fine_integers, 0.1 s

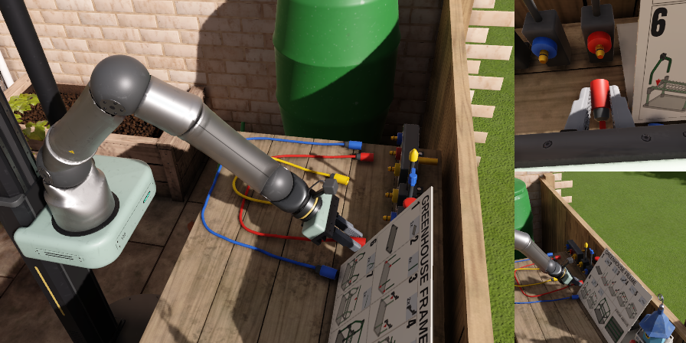R 692 17 910, 76 1 -65, 1 -100 0, 22. Base. Camera 735 -715 1754, -24 71 -66, 96 26 -8
69208,1677,90999,-28471,-128,-13148,2174,0,0,0

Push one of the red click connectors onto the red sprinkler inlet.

70793,1532,92038,-28463,-70,-13309,0,-2,-25,0
